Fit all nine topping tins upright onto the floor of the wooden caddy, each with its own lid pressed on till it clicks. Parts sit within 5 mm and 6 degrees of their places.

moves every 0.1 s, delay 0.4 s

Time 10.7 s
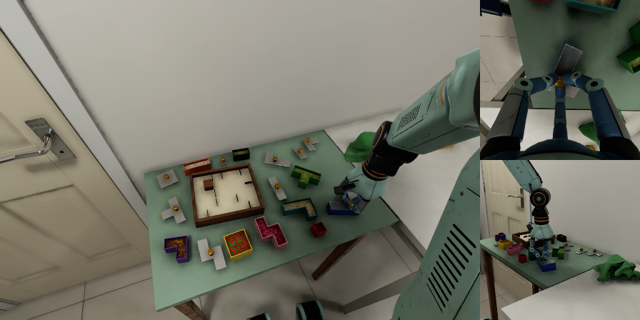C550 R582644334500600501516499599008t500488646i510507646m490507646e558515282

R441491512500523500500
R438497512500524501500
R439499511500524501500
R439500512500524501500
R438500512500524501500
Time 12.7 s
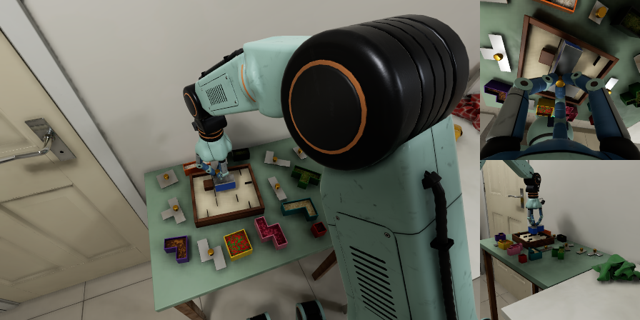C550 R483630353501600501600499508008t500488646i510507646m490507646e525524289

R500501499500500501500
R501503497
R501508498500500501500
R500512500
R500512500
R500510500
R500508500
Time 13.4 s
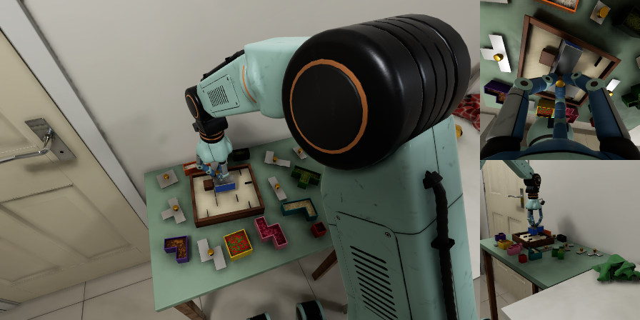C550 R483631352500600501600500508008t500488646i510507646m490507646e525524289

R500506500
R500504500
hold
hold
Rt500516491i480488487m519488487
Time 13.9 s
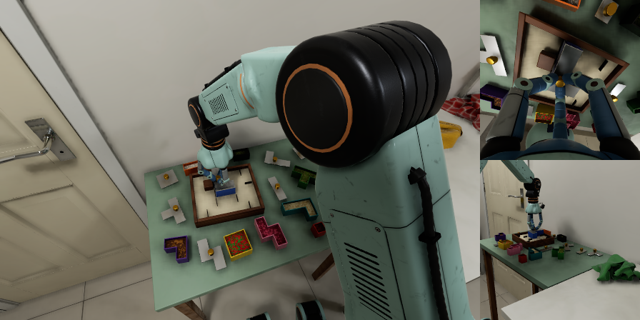C550 R483637352499600501600500508008t500488646i510507646m490507646e524526292

R500501500t500499500i499500500m501500500
R500500500t500498500i502501500m498501500
R500500500t500496500i503502500m497502500
R500497500t500493500i506503500m494503500
R501492500t500492500i507503500m493503500
R505486500t500495500i505502500m495502500
R512484501m498501500
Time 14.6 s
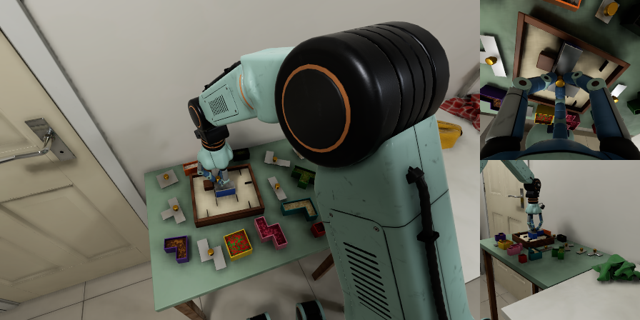C550 R483638352499600501600500508013t500485646i512508647m488508646e524526292

R528489501
R544495502
R556499503
R563501503
R564506503
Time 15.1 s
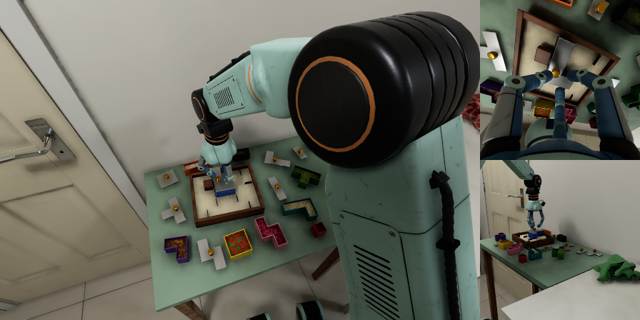C550 R488632352499600501600501508027t500478646i519511646m481511646e526524289

R559512503
R545520502500501499500
R530525501
R516520501
R505511501
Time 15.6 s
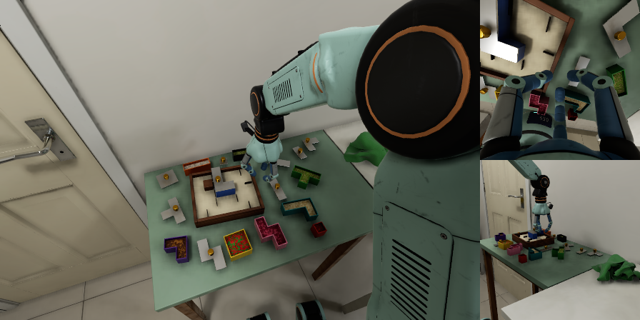C550 R522634354499600501600501508027t500478646i519511646m482511646e540518286

R500505500500500499500
hold
R500500500
hold
hold
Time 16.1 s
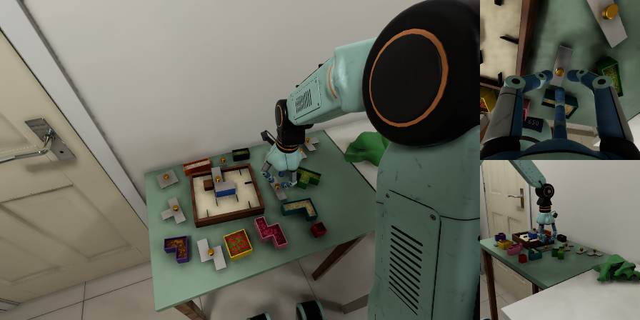C550 R531642354500600501600500507027t500478646i519511646m482511646e542521290

hold
R500504500
R501510500
R501514500
R500514500
R500511500
R500508500
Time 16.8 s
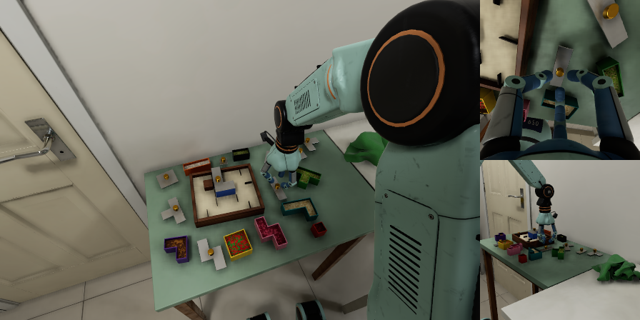C550 R531643354500600501600500507027t500478646i519511646m482511646e542521291

hold
R500501500
hold
hold
Rt500504500i496498500m504498500
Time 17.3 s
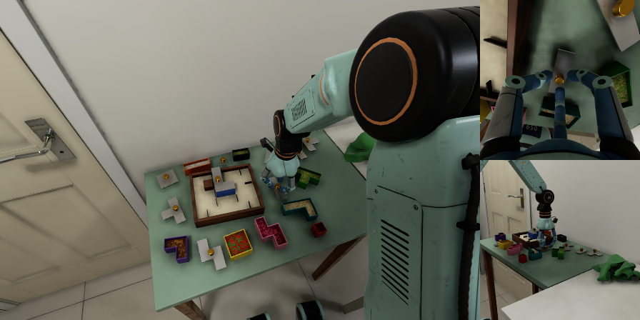C550 R531650354500600501600500507027t500478646i519511646m482511646e541524295

R499501500
Rt500504500i496498500m504498500
R500502500t500504500i496498500m504498500
Rt500504500i496498500m504498500
Rt500504500i496498500m504498500
R500497500t500504500i496497500m504497500
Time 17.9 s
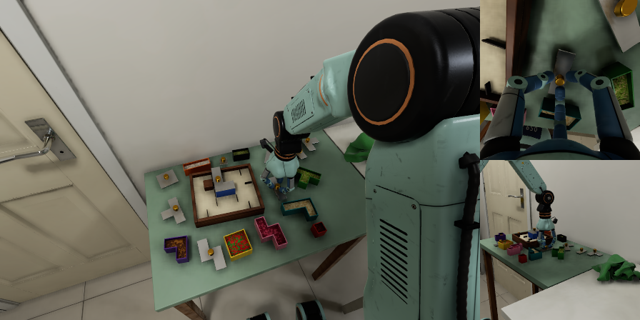C550 R531650354500600501600500507021t500481646i516509646m484509646e541524295

R499492500t500501500i499499499m501499499
R495482501500497500500t500511494i485491490m515491490
R489473503500492500500t500522486i472484478m528484478
R477469507500484500500t500529479i465480468m535480468
R465471510500477500500t500528481i466480470m534481470
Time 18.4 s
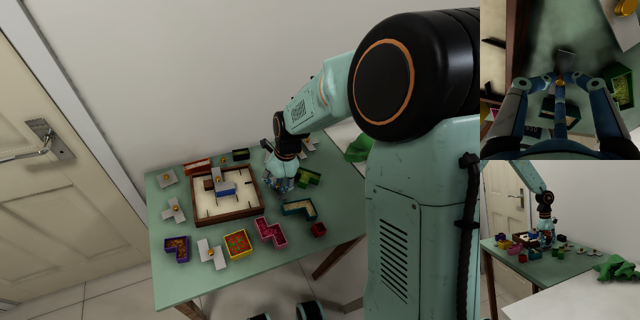C550 R531650354500600501600500507013t500486647i513507647m488507647e541524295

R456479513500472500500
R452488515500468500500t500526482m533480470
R451495515500467500500
R451499515500468500500
R451501515500468501500
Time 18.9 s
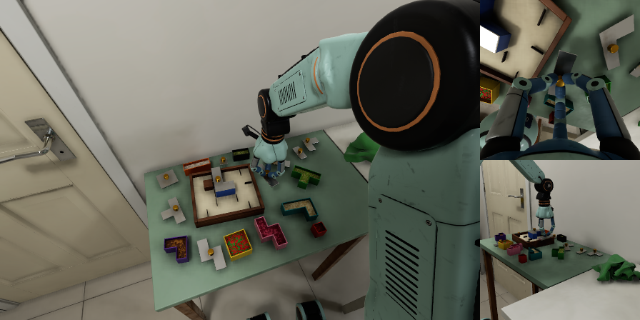C550 R519635358500600501594499535008t500488645i511507645m490507645e539521290

R451501515500467501500
R451500515501467500500
R451500515501468500500
R454502514501470501500
R458505513501471501500
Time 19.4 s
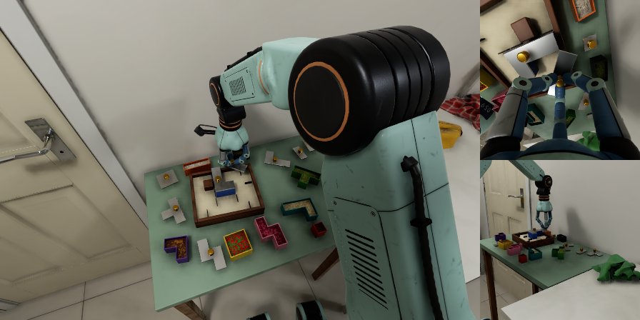C550 R492633366500600501556499583008t500488645i511507645m490506645e528528296

R469511509500479501500
R480517506500486500500
R490514504501493500500
R497509501
hold
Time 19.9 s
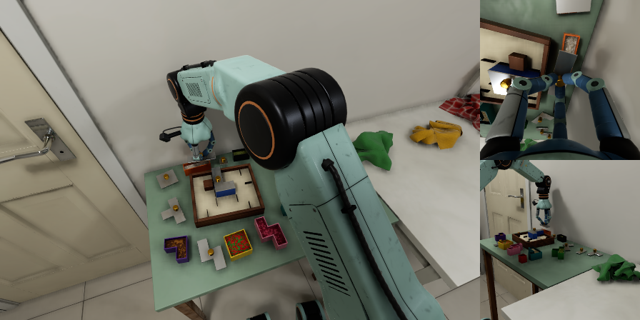C550 R467635374500600502501498600008t500488645i511507645m490506645e514542304

hold
R500500500
hold
hold
R500501500500499500500
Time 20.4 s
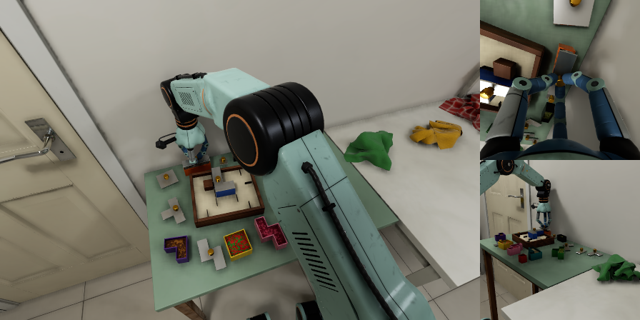C550 R463640375500600502492498600008t500488645i511507645m490506645e510548306

R499502500500498500500
R499504500
R500506500
R500507500
R500506500
R500506500
R500506500
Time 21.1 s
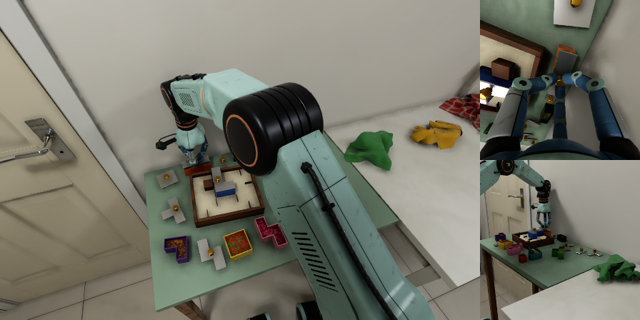C550 R463641375499600502491498600008t500488645i511507645m490506645e510549306

R500507500
R500509500
hold
R500508500m534482470
hold
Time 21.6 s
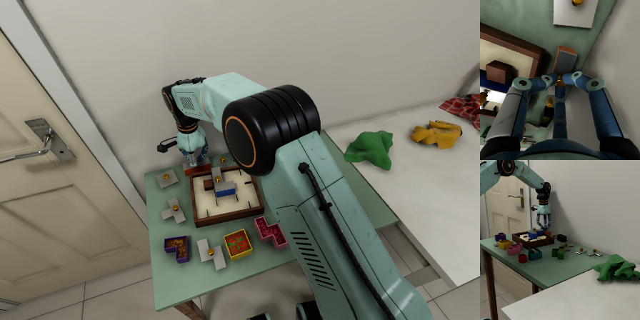C550 R463644375499600502491497600008t500488645i511507645m490506645e510550307

hold
R500505500
R500500500
R500488500
R501475499500498500500
R506466496500494500500
R512465492500490500500
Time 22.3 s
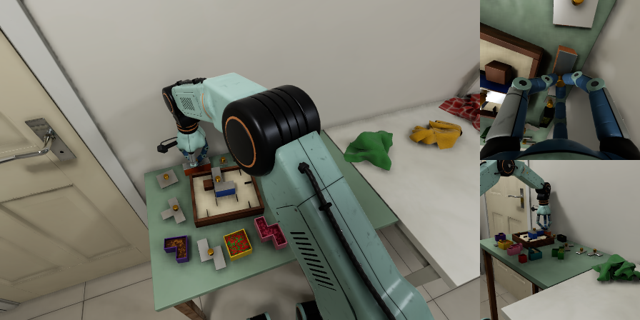C550 R463644375499600502491497600008t500488645i511507645m490507645e510550307

R522466486500481500500
R531470480500473499500
R537479476499468499500
R538489475499466500500
R539496475499466500500
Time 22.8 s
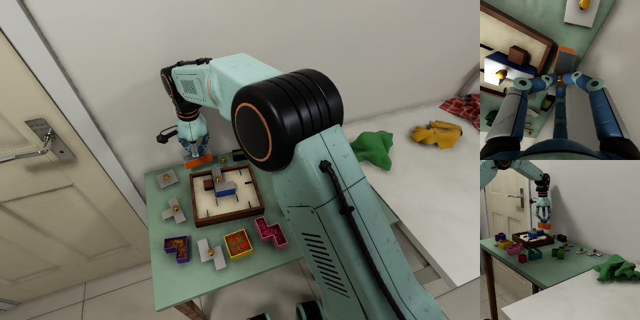C550 R467629372499600503479497598008t500488645i511507645m490507645e513542303

R540499475499465499500
R539499475499465499500
R539499475499465500500
R537500476500467500500t500525483i466480469m533480470
R534500478500469500500
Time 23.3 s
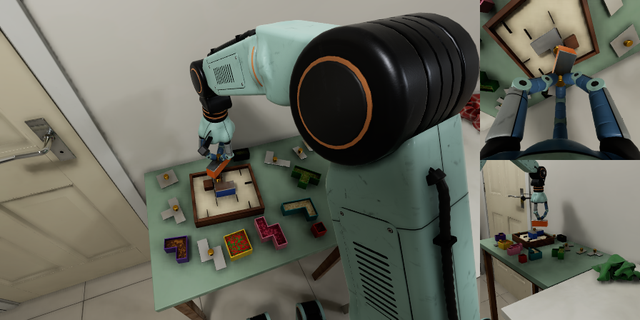C550 R489622358498600502421497562008t500488645i511507645m490507645e529522288

R526501484500477500500
R517502490499486499500
R507503495499493499500
R502503498
R500502500
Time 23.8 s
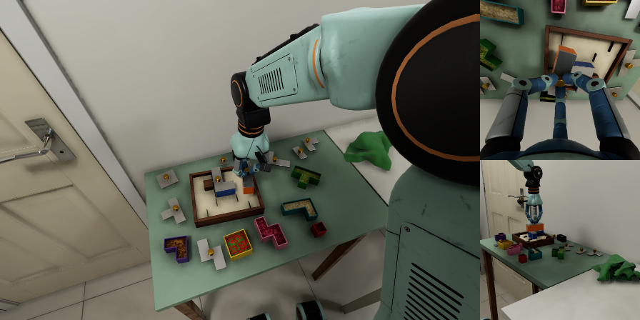C550 R507622346497600501401497512008t500488645i511507645m490507645e538515278

hold
hold
hold
hold
R500501500
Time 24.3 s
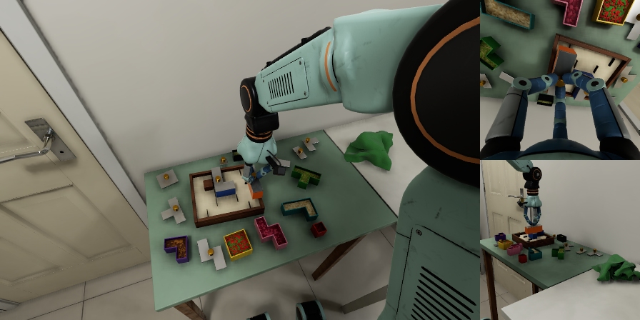C550 R510623344498600500400498502008t500488645i511507645m490506645e539513277

R500503500
R500509500
R500514500
R500516500
R500516500
R500516500
R500516500
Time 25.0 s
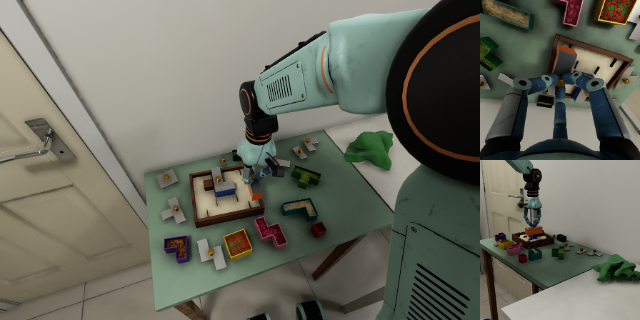C550 R510626344498600500400498503008t500488645i511507645m490506645e539514278

R500513500
R500510499
R500508500
R500506500
R500503500
